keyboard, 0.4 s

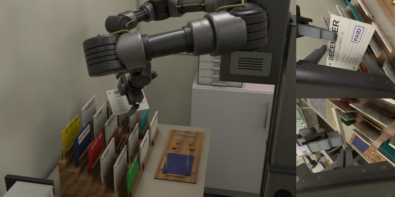R -68 528 1389, 32 69 -65, -30 73 61, 4. L -87 555 1334, -30 73 61, 33 68 -65, 110. Base. Camera 830, 0 38 92, 100 0 0

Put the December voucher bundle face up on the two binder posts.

R> x4 L> f2 w1 x14
